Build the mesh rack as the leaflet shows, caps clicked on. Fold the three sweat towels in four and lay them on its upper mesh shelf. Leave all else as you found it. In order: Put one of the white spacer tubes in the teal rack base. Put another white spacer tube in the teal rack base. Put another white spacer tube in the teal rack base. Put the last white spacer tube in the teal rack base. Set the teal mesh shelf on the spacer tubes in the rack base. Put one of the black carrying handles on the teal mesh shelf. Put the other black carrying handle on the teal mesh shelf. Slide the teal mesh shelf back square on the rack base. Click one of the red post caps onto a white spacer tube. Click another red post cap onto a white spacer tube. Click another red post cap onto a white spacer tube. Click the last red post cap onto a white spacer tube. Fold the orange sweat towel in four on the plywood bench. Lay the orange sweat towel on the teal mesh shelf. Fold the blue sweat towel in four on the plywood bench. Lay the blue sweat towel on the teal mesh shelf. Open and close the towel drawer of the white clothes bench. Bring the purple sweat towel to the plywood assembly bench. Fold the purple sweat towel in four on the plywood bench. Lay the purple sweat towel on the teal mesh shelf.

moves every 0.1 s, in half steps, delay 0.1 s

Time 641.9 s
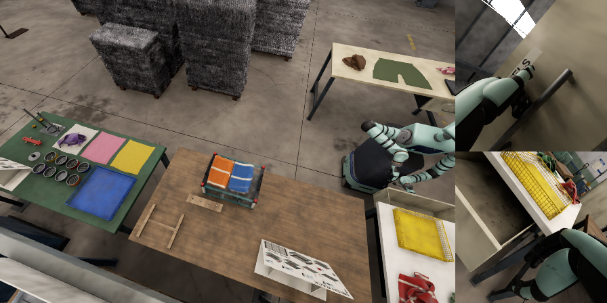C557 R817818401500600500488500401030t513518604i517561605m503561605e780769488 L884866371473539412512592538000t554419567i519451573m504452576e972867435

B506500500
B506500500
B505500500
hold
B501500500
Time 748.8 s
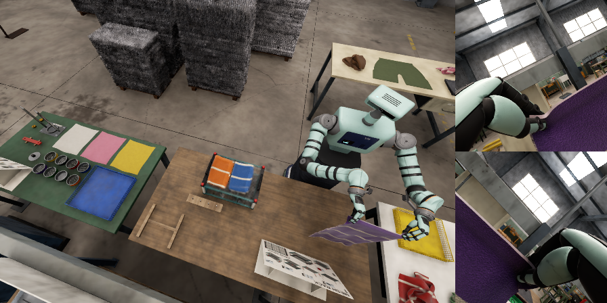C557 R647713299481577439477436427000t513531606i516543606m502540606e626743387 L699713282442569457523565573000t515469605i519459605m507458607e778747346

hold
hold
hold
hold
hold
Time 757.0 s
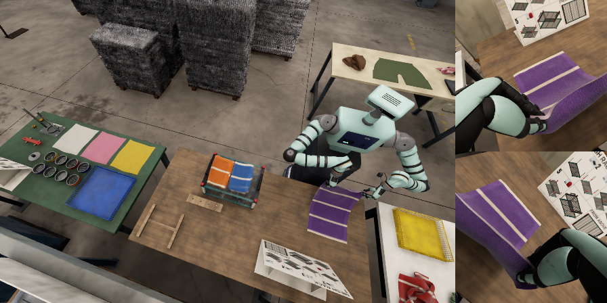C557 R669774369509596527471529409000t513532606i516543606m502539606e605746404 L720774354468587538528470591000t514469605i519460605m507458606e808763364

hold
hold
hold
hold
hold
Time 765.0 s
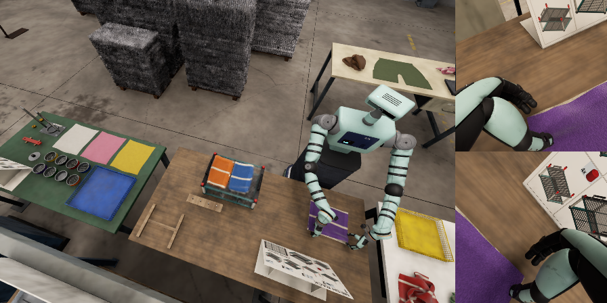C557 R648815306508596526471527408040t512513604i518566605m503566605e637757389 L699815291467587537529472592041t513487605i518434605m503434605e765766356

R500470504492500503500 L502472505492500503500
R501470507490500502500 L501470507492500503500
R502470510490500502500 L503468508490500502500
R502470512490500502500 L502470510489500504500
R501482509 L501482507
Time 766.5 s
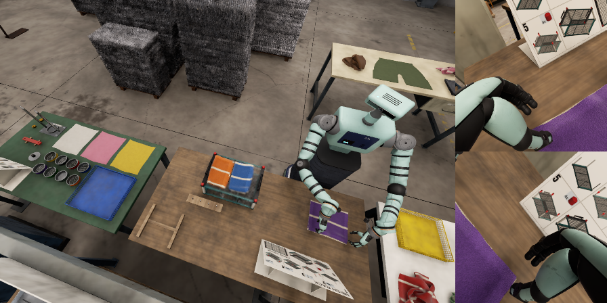C557 R651804311503599515481515403037t512515604i518564605m503564605e628762396 L697805293468590528539486591037t513485605i518436605m503436605e771768357

R517482522497480501500 L488488508494520499500
R517482522496480498500 L490488509494520499500
R517482521496480498500 L490486509492522499500
R517484522498480499500 L490486509494522499500
R517484522498480499500 L490488509494520499500
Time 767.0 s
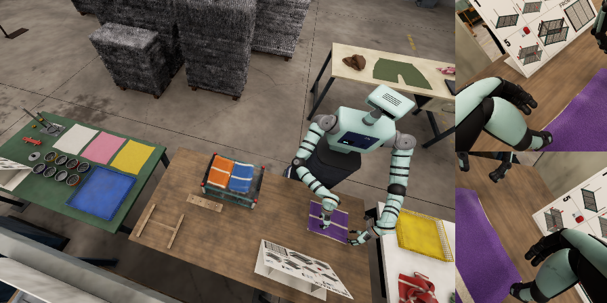C557 R655800316500599512501512401037t512515604i518564605m503564605e623763400 L694802295475593528557491581037t513485605i518436605m503436605e769766356

R517482521498478499500 L488488508494520499500
R517482522497478501500 L488488508494520499500
R517482522497480501500 L488488508494520499500
R519484521498480499500 L490488509492522499500
R517484521498480499500 L490486509492522499500
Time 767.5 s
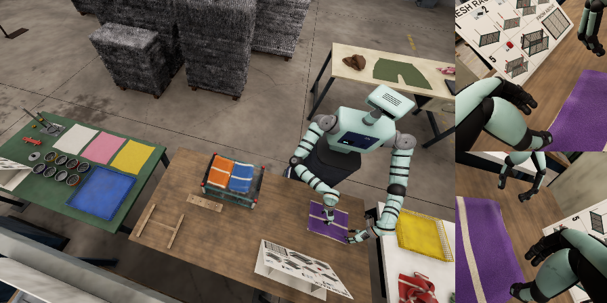C557 R660796321498600509521510403037t512515604i518564605m503564605e620764403 L691800296481594526572495569037t513485605i518436605m503436605e766764355

R517484521498480499500 L490486509493520501500
R518488519498480499500 L490488509493520501500
R521490518499480497500 L490488509494520499500
R522490516499480497500 L490488509494520499500
R522492516498478499500 L487488510494522499500
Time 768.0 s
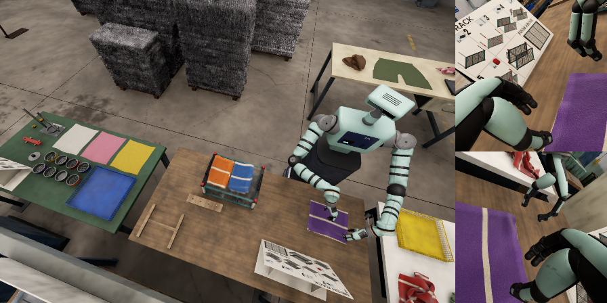C557 R665793326497600507539507408037t512515604i518564605m503564605e618764404 L688798298486596523585499553037t513485605i518436605m503436605e764762353

R522494516498478499500 L487488510492522499500
R522492516499480497500 L490488509492520499500
R522492516499480497500 L490486509494520499500
R522492516498480499500 L490486509494520499500
R522492516498480499500 L490488509494520499500
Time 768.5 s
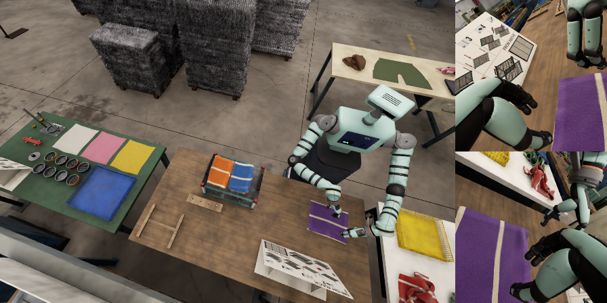C557 R671792330497600505557505418037t512515604i518564605m503564605e618764405 L685795300491598519594502535037t513485605i518436605m503436605e760759352

R522492516499480497500 L490488509492522499500
R522492516499480497500 L490488509492522499500
R522492516498480499500 L490486509494520499500
R522492514498478499500 L492486509494520499500
R522492514499478497500 L491488511494520499500
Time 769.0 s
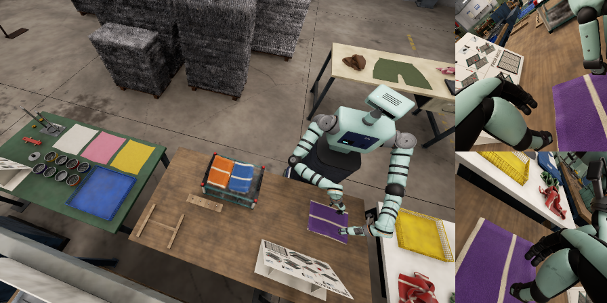C557 R677790334498600503572503431037t512515604i518564605m503564605e618764404 L682792301495599514599503515037t513485605i518436605m503436605e755756351

R522492516501480498500 L489488510494520499500
R522492516500480500500 L490488509492520499500
R522492516498480499500 L490488509492520499500
R522492516499480497500 L489488510494522499500
R522492516499480497500 L492488509494522499500
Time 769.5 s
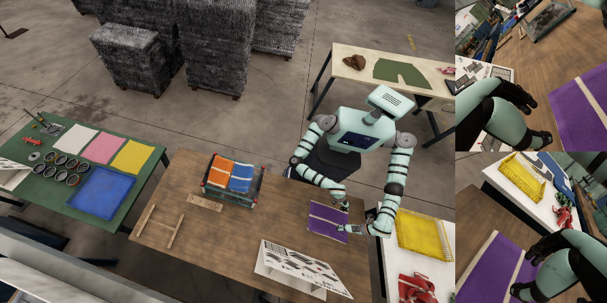C557 R683789337499600501585502447037t512515604i518564605m503564605e620764403 L679790303498600507600502495037t513485605i518436605m503436605e751752351

R522492516498480499500 L492486509492520499500
R522492516498480499500 L491488511494520499500
R520494515499482497500 L492490509494518499500
R515494511499486497500 L495490507496514500500
R510494507500490500500 L498492506496510498500
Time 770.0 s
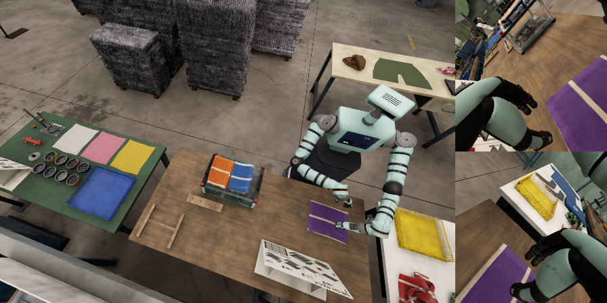C557 R688788341500600500593500463037t512515604i518564605m503564605e621764402 L676788305500600501597501476037t513485605i518436605m503436605e746748351

R507496505500494500500 L498494506498506499500
hold
hold
R501496503
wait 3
L503496503
L505496504
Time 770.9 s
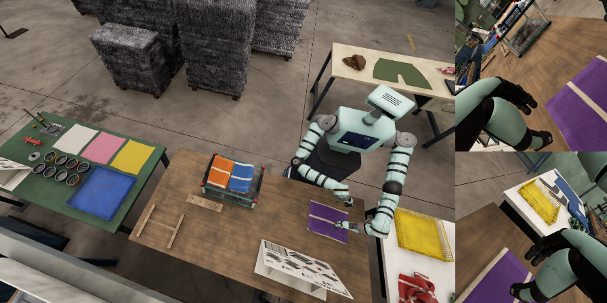C557 R689788341500600500594500467037t512515604i518564605m503564605e622763401 L675787305500600501596500472037t513485605i518436605m503436605e744746351

hold
hold
R501498503 L503498503
R501508503e492498492 L503506503e496512498
R502522501e481502488 L501522503e496532498
R500538500e478514484 L501538503e498550495
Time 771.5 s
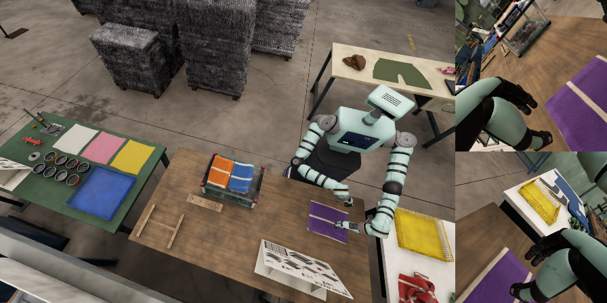C557 R689789342500600500594500467037t512515604i518564605m503564605e621763401 L676788305500600500596500472037t513485605i518436605m503436605e744748351

R500548500e480522487 L500548500e498558495
R501548503e482526486 L502550501e499558493
R501540503e485526485 L503540503500500500500e502554490
R501534503502500501500e487528486 L503532503e505552489
R501532503e487530484 L500532504500500500500e503552488
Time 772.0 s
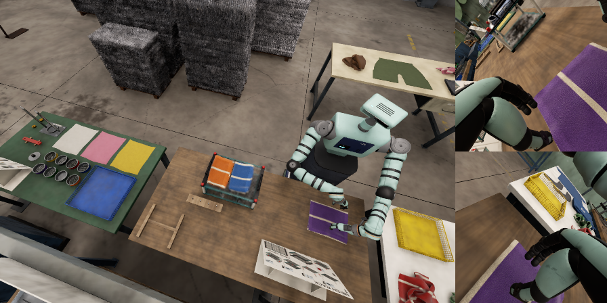C557 R689802341500600500594500467037t512515604i518564605m503564605e615769398 L676802305500600501596500472037t513485605i518436605m503436605e745764349

R501536503e487530486 L501536503e506554487
R502536501e485528485 L502534501e506554485
R502532501e484526482 L501532503e509552484
R501524503498498499500e482520481 L503522503e512548481
R501508503e484506482 L503506503e510532482
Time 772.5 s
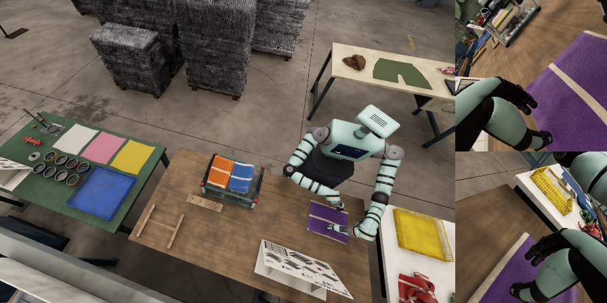C557 R689813341500600501594500467037t512515604i518564605m503564605e611777393 L675813305500600501596500472037t513485605i518436605m503436605e748780346

Re491494490 Le504508491
hold
L502496505
L502498505500500500500
hold
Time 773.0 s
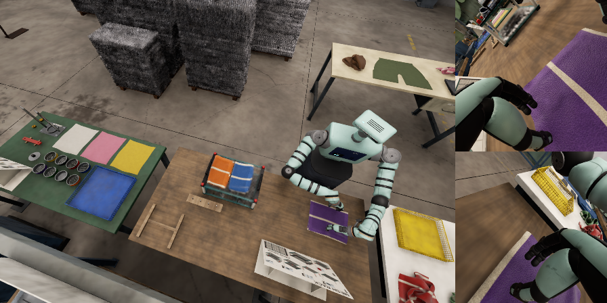C557 R689814341500600500594500467037t512515604i518564605m503564605e609777391 L676813305500600501596500472037t513485605i518436605m503436605e750784343

L500502500
R501502503 L500504500
R501508503499502502500 L502508501
R501512503 L500512500497502501500
R501514503 L499514497
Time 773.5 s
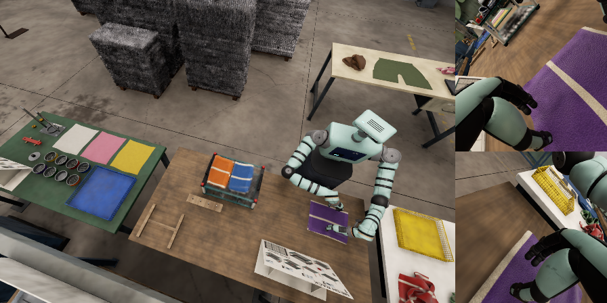C557 R689815341500600500594500467037t512515604i518564605m503564605e609778391 L676815305500600501596500472037t513485605i518436605m503436605e750784343

R501516503 L499516497500502500500
R501516503 L501516498
R502516501500502500500 L501516498500502500500
R502516501 L499516497
R501516503 L499514497
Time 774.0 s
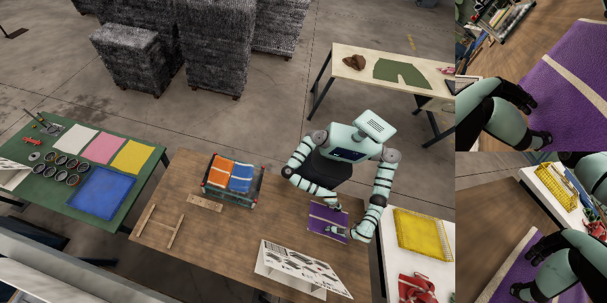C557 R689820341500600500594500466037t512515604i518564605m503564605e610781392 L675820303500600500595500470037t513485605i518436605m503436605e748785344

R501514503 L501514498498502499500
R501510503500502500500 L501512498
R501508503 L500506500
R501506503 L500502500499500502500
L501502503
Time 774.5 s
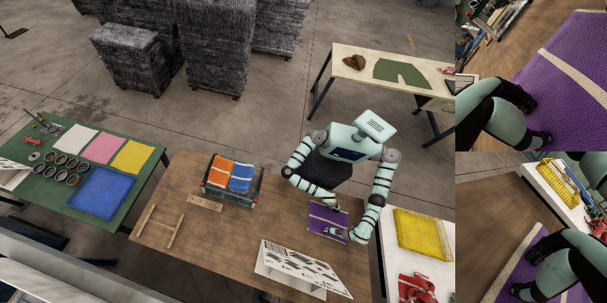C557 R689824342500600500594500465037t512515604i518564605m503564605e610783393 L674824302500600500595500469037t513485605i518436605m503436605e746785345

L501500503
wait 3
R501500503m501500501 L501500503
L501502503i500501500
R502502501 Lt500500499m501499500
Rt501499500 L502502501
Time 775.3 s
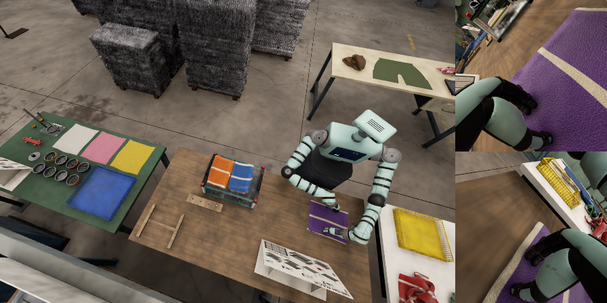C557 R689824342500600500594500465037t512515604i518564605m504564605e610783393 L674824302499600499595500469037t513486605i518436605m503436605e746785345

R499500502m500501500
L503502503i500500501
hold
R502502501 L502504501m500499501
Lt499499501
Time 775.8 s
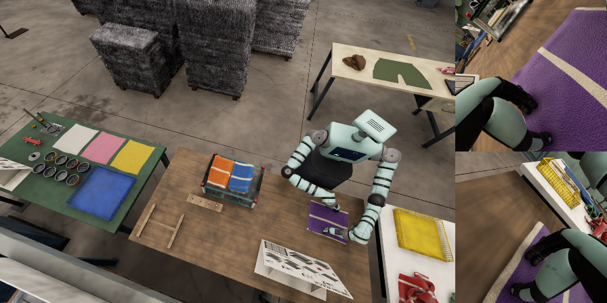C557 R689824342500600500594500465037t513515604i518564605m504564605e610783393 L674825302499600499595500469037t513486604i518436606m504436605e746785345

R499502502m499501500
Lm499499501
Li499499499
Rm500501501
hold
Rt501502500i500497500m500498500 Lt500496500i500503500m500503500
Rt501505500i500495500m500495500 Lt500494500i500504500m500505500
L502502501m500505500
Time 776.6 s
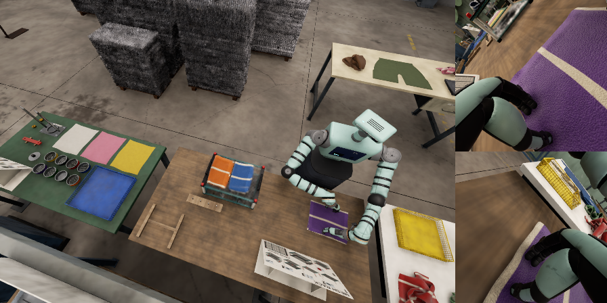C557 R689825342500600500594500465037t512515604i518564605m503564605e610783393 L674825302499600499595500469036t513485605i517436605m503436605e746785345

Ri500495500m500495500 Lt500494500i500504500m500505500
Rt500504500i500495500m500495500 Lt500494500i500504500m500505500
R502504501t500504500i500495500 L503504503t500494500i500504501m500505500
Rt500505500i500495500m500495500 Lt500493499i500504500m500506500
R499502502t500505500i500495500m500496500 Lt500493499i500505500m500506500
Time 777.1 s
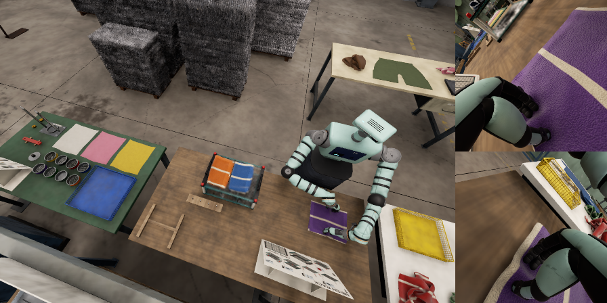C557 R689825342500600500594500465026t512518605i518557605m503557605e610784393 L674824302499600499595500469026t513480605i517441605m503442606e746785345

Rt500506500i500494500m500496500 L502504501t500493499i500507499m500506499
Rt501506500i500494500m500495500 Lm500506500
Rt501506500i500494500 Lt500494500i500506500m500505500
Rt501507499i500493499m500495500 Lm500505500
Rt501507499i500492499m500495500 Lt500494500i500505500m500506500
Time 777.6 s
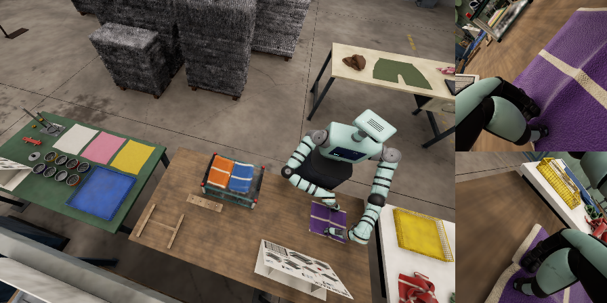C557 R689824342500600500594500465017t512522605i518551606m503552605e610783393 L674824302499600499595500469014t513475605i517448605m503450606e746785345

Rt501502499i500492499m500494499 Lt500492499i500507499
R500502500i500492499m500494500 Lt500496499i500507499m500506499
Ri500497499m501494500 Li500507500m500503499
Rm501494500 Lt500498499i500506500m500501499
Rt500501500m500493499 Li500507498
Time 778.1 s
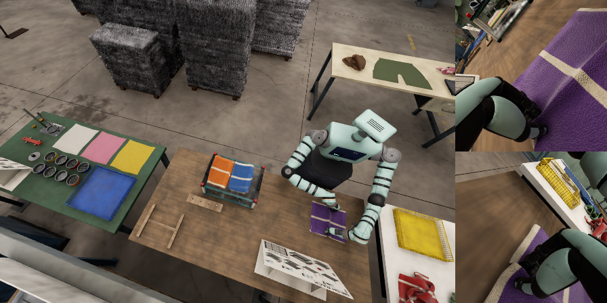C557 R689824342500600500594500465011t512523605i518546607m503547606e610783393 L674824302499600499595500469007t513474605i518454606m503455606e746785345

Ri500501499m500493499 Lt500495499i500504499m500501500
Rt501509498i499491497m500496498 L504502502t501487497i499507498m500504499
Rt502518495i499486494m501494496 Lt502480493i499511495m501507497
Rt502524492i498483492m501492495 L502504501t502475490i499515493m501508496
R499502502 Lt502477491
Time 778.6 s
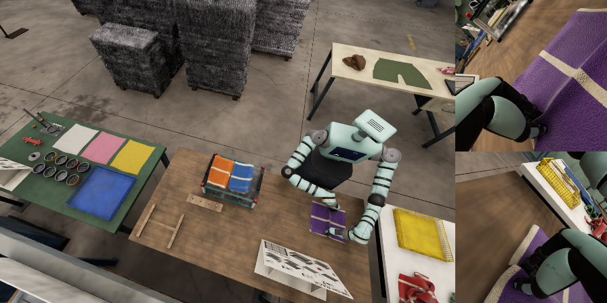C557 R689824342500600500594500465006t512523605i516541605m503542606e610783393 L674824302499600499595500469003t513472605i518457606m503455605e746785345

L504504502
hold
Rt502523492
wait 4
R499504502
hold
R501502503
hold
L502506501
hold
L504504502
hold
